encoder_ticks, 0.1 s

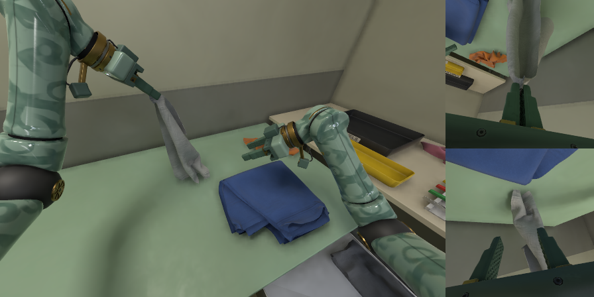R joints 49 31 -15 115 105 -105 17, 544 -147 995, 39 68 -62, -87 49 0, 51. L joints 88 14 -21 84 112 -138 48, 628 118 1160, 43 -50 -75, 75 66 -1, 3. Torso joints 247. Base. Head -8 38. Camera 191 -12 1294, 78 -11 -62, -14 -99 0
2610,2406,1878,3355,3240,850,2246,51,3051,2208,1804,3004,3318,475,2595,3,247,0,0,2048,1956,2481

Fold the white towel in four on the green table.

2571,2399,1893,3406,3218,878,2251,51,3090,2239,1808,2983,3424,457,2560,4,247,0,0,2048,1956,2481
